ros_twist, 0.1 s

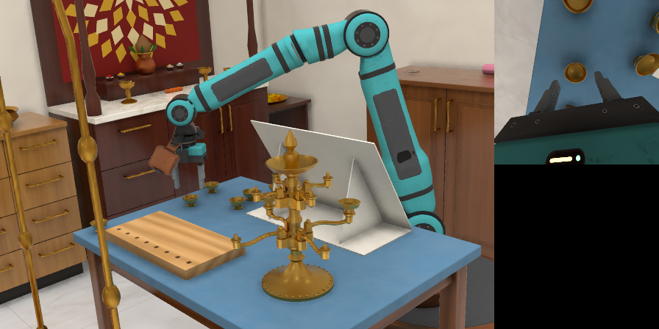R 689 -225 69, 0 0 -100, -87 50 0, 66. Base. Camera 1002 1486 642, -27 -92 -29, -95 30 -7

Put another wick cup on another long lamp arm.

twist: {linear: {x: 0.001, y: 0.000, z: -0.074}, angular: {x: 0.00, y: 0.00, z: 0.00}}
gripper: {position: 0.066}
cmd_vel: {linear: {x: 0.000, y: 0.000}, angular: {z: 0.00}}
